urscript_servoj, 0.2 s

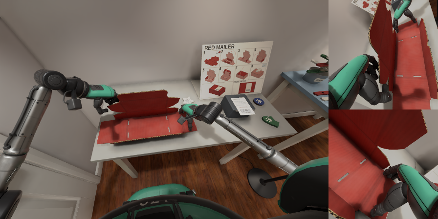R joints 10 44 -30 119 20 -64 33, 445 -175 15, 2 1 -100, 98 19 2, 94, tips 14 -9 124, 21 101 125, 4 99 125, -13 102 121, -28 101 104. L joints 27 34 -15 113 60 -87 -25, 462 159 138, 1 1 -100, -53 85 1, 19, tips 17 -23 107, 17 -71 107, 6 -43 74, -10 -40 66, -22 -39 60. Torso joints 268. Base. Head -8 46. Camera 117 -10 536, 62 -10 -78, -14 -99 1
servoj([0.1825, 0.7613, -0.5161, 2.0824, 0.3526, -1.1159, 0.5802]) # right
rq_move(6) # right
set_thumb([0.014, -0.009, 0.124]) # right
set_index([0.021, 0.101, 0.125]) # right
set_middle([0.004, 0.099, 0.125]) # right
set_ring([-0.013, 0.102, 0.121]) # right
set_little([-0.028, 0.101, 0.104]) # right
servoj([0.4672, 0.5939, -0.2671, 1.9749, 1.0479, -1.5157, -0.4440]) # left
rq_move(204) # left
set_thumb([0.017, -0.023, 0.107]) # left
set_index([0.017, -0.071, 0.107]) # left
set_middle([0.006, -0.043, 0.074]) # left
set_ring([-0.010, -0.040, 0.066]) # left
set_little([-0.022, -0.039, 0.060]) # left
set_torso([0.268])
set_base([0.000, 0.000, 0.0000])
set_head([-0.1397, 0.8022])

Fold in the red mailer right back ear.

servoj([0.1843, 0.7502, -0.5324, 2.0383, 0.3628, -1.0992, 0.5655]) # right
rq_move(5) # right
set_thumb([0.015, -0.006, 0.125]) # right
set_middle([0.005, 0.106, 0.126]) # right
servoj([0.4150, 0.6081, -0.3467, 1.9826, 1.0574, -1.5204, -0.5529]) # left
rq_move(205) # left
set_index([0.017, -0.070, 0.108]) # left
set_ring([-0.010, -0.040, 0.067]) # left
set_little([-0.021, -0.039, 0.060]) # left
set_torso([0.267])
set_base([0.000, 0.000, 0.0002])
